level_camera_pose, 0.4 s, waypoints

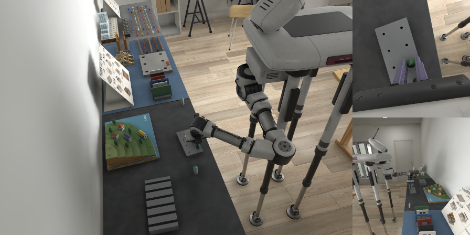R 16 1041 941, -9 90 42, 98 0 22, 18. Base. Camera 1084, -5 68 73, 100 8 0
R504760485491590542598500522018 B500500500

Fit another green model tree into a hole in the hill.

R503755485491590542597500523001
